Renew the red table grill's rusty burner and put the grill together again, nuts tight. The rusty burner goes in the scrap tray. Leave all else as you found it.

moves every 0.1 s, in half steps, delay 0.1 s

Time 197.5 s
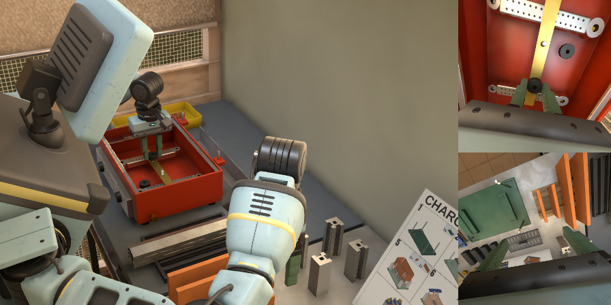C531 R523677444500600500464500593110e495655382 L447717599500600500409500458029e374667624

L500506502502592500500e502498500
L500506502502604500500
L500506502500608500500
L500506502500608498500
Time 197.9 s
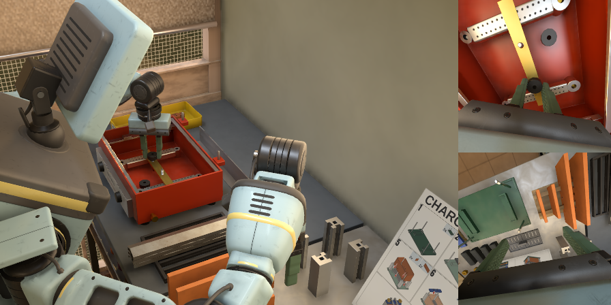C531 R523677444500600500464500593110e495655382 L447717599500600500401500516029e375666624

L500506502502606498500e498496500
L502506502500606498500
L502506502500608498500
L502506500500608498500
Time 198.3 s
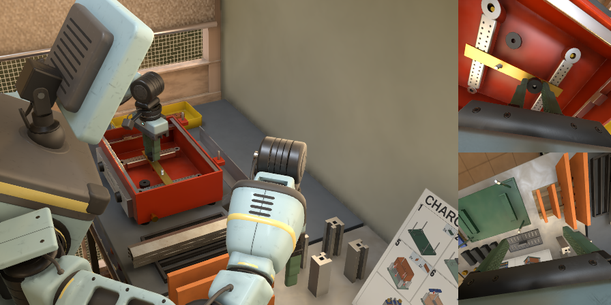C531 R523677444500600500464500593110e495656382 L447717599499600500441500581029e375666624

L502506500500606498500
L502506500500606498500
L502506500500608498500e496496501
L502506500498608498500
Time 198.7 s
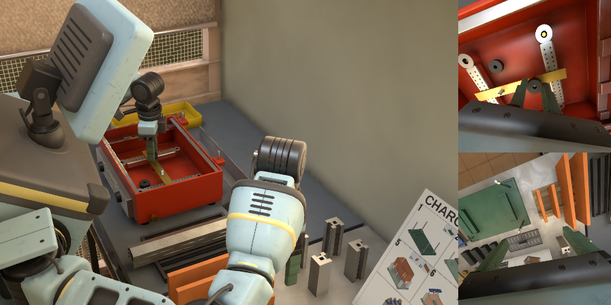C531 R523677444500600500464500593110e495656382 L447717599499600500515500599029e375667624

L500506498498606498500
L500506498498606498500
L500506498498608498500
L500506498498608498500
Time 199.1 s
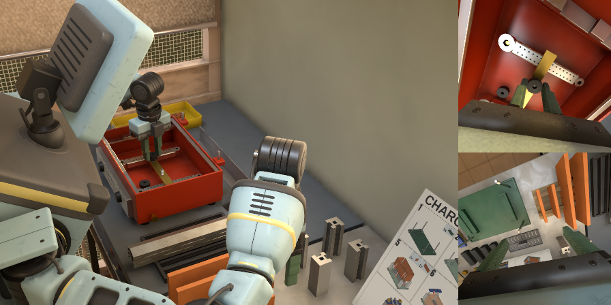C531 R523677444500600500464500593110e495656382 L447717599499600500580500560029e375667624

L500506498498608498500e494496501
L500506498498606498500
L498506498498606500500
L498506498498608500500
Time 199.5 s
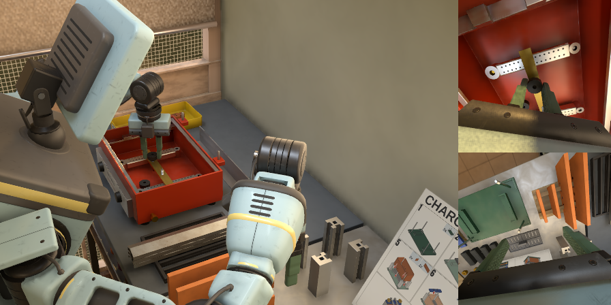C531 R523677444500600500464500593110e495656382 L447717599500600500599500487029e375666624

L498506498498608500500
L498506498498608500500
L498506500498608500500e496496501
L498506500500606500500
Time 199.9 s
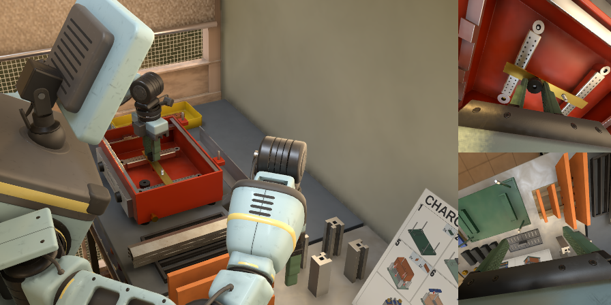C531 R523677444500600500464500593110e495656382 L447717599500600500561500421029e375667624

L498506500500602500500
L498506500498582500500
L498506500500554500500
L498506500500528500500
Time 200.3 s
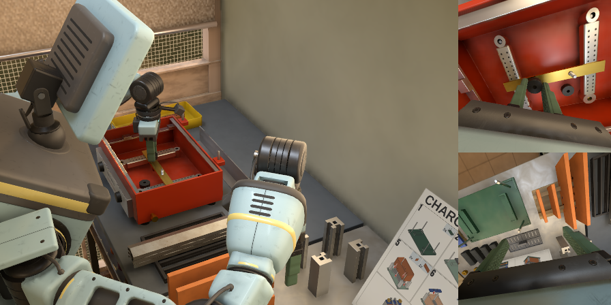C531 R523677444500600500464500593110e495656382 L447717599500600500495500400029e375667624

hold
hold
L498506500498502500512
hold
